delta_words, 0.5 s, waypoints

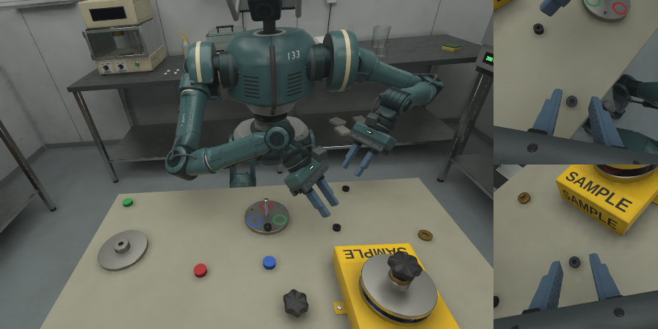R 163 481 493, 52 75 -42, -62 -1 -78, 36. L 262 477 636, -53 79 -30, -50 0 86, 36. Base. Camera 552, -4 57 82, 100 8 0

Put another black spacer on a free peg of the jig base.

R right 14 down 11 away 1 cw 1 L right 0 B500500500
